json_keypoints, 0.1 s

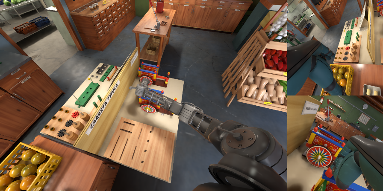R 633 -522 1075, 23 -27 -94, 34 -88 34, 0, tips 21 44 80, 17 49 125, 6 44 75, -10 40 66. L 421 400 1541, 0 -1 -100, -88 47 0, 96, tips 15 12 123, 21 -106 124, 4 -106 125, -13 -107 122. Base. Head -48 55. Camera 210 -54 1808, 39 -43 -81, -74 -67 0
{"right": {"points": [605.4, -490.0, 1187.4, 629.3, -513.5, 1071.8, 636.1, -531.1, 1078.5], "thumb": [21.3, 43.8, 80.4], "index": [17.3, 48.6, 124.8], "middle": [5.7, 43.7, 74.8], "ring": [-9.9, 39.8, 65.8]}, "left": {"points": [421.1, 400.9, 1661.4, 370.1, 427.8, 1541.2, 472.2, 372.7, 1541.6], "thumb": [15.1, 12.0, 123.1], "index": [21.1, -105.7, 124.2], "middle": [4.0, -106.2, 125.3], "ring": [-12.5, -106.9, 121.5]}, "base": [0.0, 0.0, 0.000], "head": [-0.830, 0.952]}

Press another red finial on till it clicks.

{"right": {"points": [602.7, -489.6, 1181.1, 624.4, -512.1, 1064.8, 631.4, -529.7, 1071.2], "thumb": [21.8, 43.9, 80.6], "index": [16.9, 48.3, 124.9], "middle": [5.8, 43.2, 75.0], "ring": [-9.9, 39.8, 65.7]}, "left": {"points": [419.9, 401.8, 1661.3, 368.8, 428.9, 1541.3, 470.9, 373.8, 1541.4]}, "base": [0.1, 0.0, 0.000]}
